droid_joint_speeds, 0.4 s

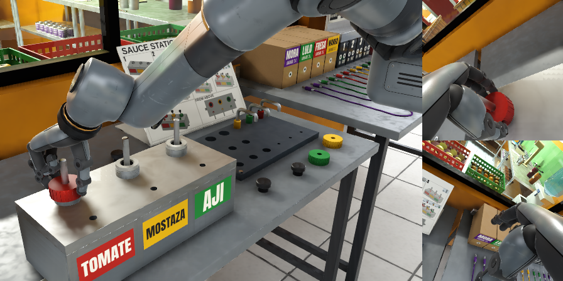R joints 12 79 31 132 74 -113 57, 433 -395 466, -1 0 -100, 90 -43 -1, 96, tips 17 -13 122, 29 106 123, 6 107 125, -18 107 121. L joints 35 112 -73 113 58 -18 56, 498 530 155, 1 0 -100, -98 -18 -1, 48, tips 16 -14 124, 26 -79 125, 6 -79 125, -14 -42 56. Torso joints 688. Base. Camera -67 907 543, 51 -74 -43, -82 -58 3

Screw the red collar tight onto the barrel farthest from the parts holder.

[0.01, 0.01, -0.01, 0.01, 0.01, 0.00, 0.02, 0.00, 0.000, 0.000, 0.000, 0.000, 0.000, 0.000, 0.000, 0.000, 0.000, 0.000, 0.000, 0.000, 0.20, -0.08, 0.10, -0.27, 2.14, -0.12, -2.63, 0.65, 0.000, 0.000, 0.000, 0.000, 0.000, 0.000, 0.000, 0.000, 0.000, 0.000, 0.000, 0.000, 0.000, 0.000, 0.000, 0.000]
